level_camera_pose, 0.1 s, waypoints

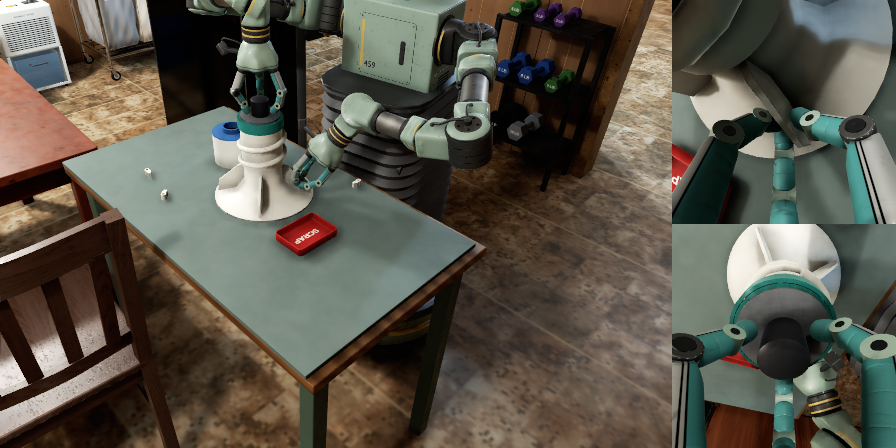R -156 542 1158, 0 100 0, 82 0 58, 52, tips 0 -34 147, 30 17 147, -30 17 147. L -65 747 1153, -58 82 -1, -2 0 100, 0, tips 0 14 145, 5 -2 145, -4 -2 145. Base. Camera 1550, 2 61 80, 100 -3 0
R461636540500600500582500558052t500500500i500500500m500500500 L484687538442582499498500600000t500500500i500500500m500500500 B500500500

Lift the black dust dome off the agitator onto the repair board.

R461635539500600501582500558023t500514497i483490494m517490494 L484688538443582499498500600048t500467475i463521457m537522455
